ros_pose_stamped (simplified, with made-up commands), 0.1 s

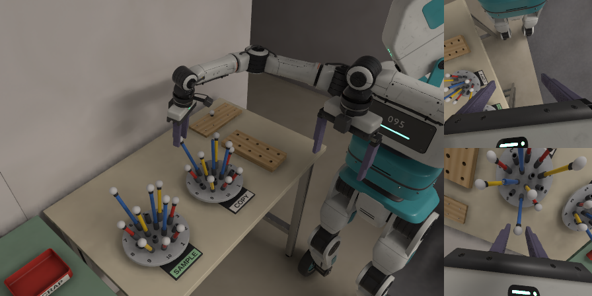R 522 -555 190, 6 -14 -99, 89 45 -1, 42. L 372 -29 357, 0 0 -100, 0 100 0, 128. Base. Camera 1049 285 988, -50 -57 -65, -75 66 0
right_pose: {position: {x: 0.5220, y: -0.5554, z: 0.1903}, orientation: {x: 0.523, y: 0.849, z: -0.045, w: 0.065}}
right_gripper: {position: 0.0417}
left_pose: {position: {x: 0.3717, y: -0.0292, z: 0.3566}, orientation: {x: 0.000, y: -1.000, z: 0.000, w: 0.000}}
left_gripper: {position: 0.1280}
base: {forward: 0.0000, left: 0.0000, turn_left: 0.000}

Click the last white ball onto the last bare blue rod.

right_pose: {position: {x: 0.5233, y: -0.5586, z: 0.1963}, orientation: {x: 0.523, y: 0.849, z: -0.044, w: 0.065}}
left_pose: {position: {x: 0.3716, y: -0.0292, z: 0.3564}, orientation: {x: 0.000, y: -1.000, z: 0.000, w: 0.000}}
base: {forward: 0.0001, left: 0.0000, turn_left: 0.000}
